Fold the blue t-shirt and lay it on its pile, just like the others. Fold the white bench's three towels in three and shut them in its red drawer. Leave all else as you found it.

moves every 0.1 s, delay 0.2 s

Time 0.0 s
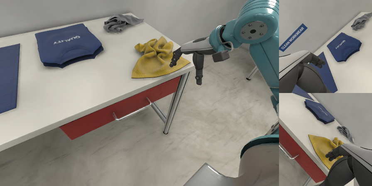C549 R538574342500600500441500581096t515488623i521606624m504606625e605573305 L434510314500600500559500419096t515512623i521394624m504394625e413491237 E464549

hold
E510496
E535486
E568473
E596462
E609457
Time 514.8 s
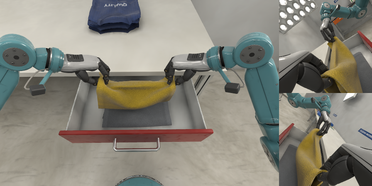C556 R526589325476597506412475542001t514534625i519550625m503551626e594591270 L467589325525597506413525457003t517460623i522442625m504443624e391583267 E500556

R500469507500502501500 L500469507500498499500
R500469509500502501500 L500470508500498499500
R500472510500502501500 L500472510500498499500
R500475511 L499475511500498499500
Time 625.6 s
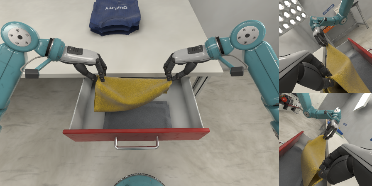C556 R528592330475597496405476521000t516542623i522555625m504553624e599583277 L464592329525597498406524476000t515464626i521447626m503450626e397583273 E500556

R500509500 L500509500
R500508500 L500508500
R501507500 L500507500
R500506500 L500506500
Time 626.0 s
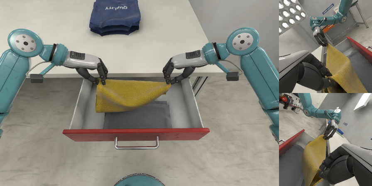C556 R528595330475597496405476521000t516542623i522555625m504553624e599584276 L464595329525597498406524476000t515464626i521447626m503450626e397585272 E500556

R500505500 L500505500
R500503500 L500503500
hold
hold
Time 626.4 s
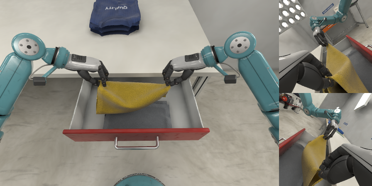C556 R528598330475597496405476521000t516542623i522555625m504553624e598585274 L464598329525597498406524476000t515464626i521447626m503450626e397586271 E500556

R500500500 L500500500
hold
hold
hold
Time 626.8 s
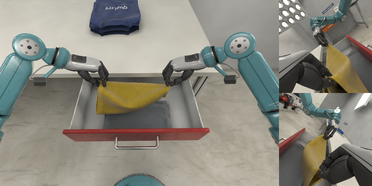C556 R528598330475597496405476521000t516542623i522555625m504553624e598585274 L464598329525597498406524476000t515464626i521447626m503450626e397586271 E500556

hold
R500501501 L500501501
R500503501 L501503503
R500504501 L501504504
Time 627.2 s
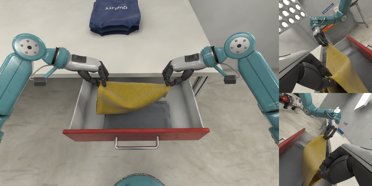C556 R528598330475597496405476521000t516542623i522555625m504553624e598585274 L464598329525597498406524476000t515464626i521447626m503450626e397586271 E500556

R500504501 L501503505500500499500
R500504502 L501504505
R501505502501501501500 L500505505
R501506501 L501506505
